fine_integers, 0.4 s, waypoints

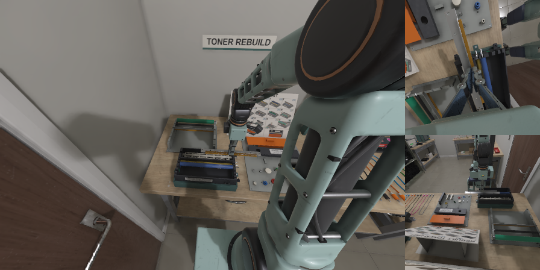R 419 36 1049, 0 0 -100, -100 0 0, 1. Base. Camera 1 141 1561, 71 6 -70, 8 -100 0
41898,3635,104923,22166,-22193,29,137,0,0,0

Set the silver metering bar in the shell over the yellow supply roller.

39823,14012,105852,22201,-22208,-54,12,-8,4,1
